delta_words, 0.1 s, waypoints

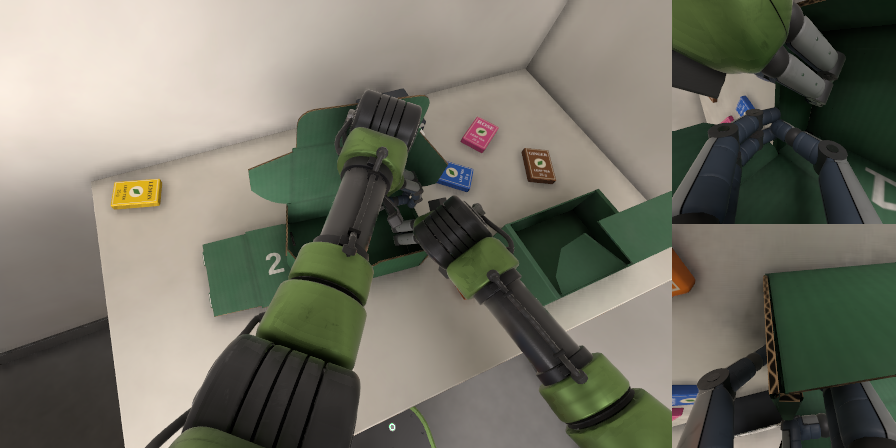R 174 613 318, -30 88 38, -92 -16 -35, 5, tips 0 -17 144, 12 5 143, -12 5 145. L 157 553 348, 58 79 21, -76 61 -22, 0, tips 0 -5 140, 12 -12 147, -12 -12 147. Base. Camera 636, 6 88 47, 100 -6 0

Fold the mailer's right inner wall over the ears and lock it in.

R down 1 away 1 tipaway 0 close 5t500503499i500496498m500496497 L left 3 down 20 near 3 tipnear 1 ccw 1 tipleft 1t500504502i500512497m500509497 B500500500
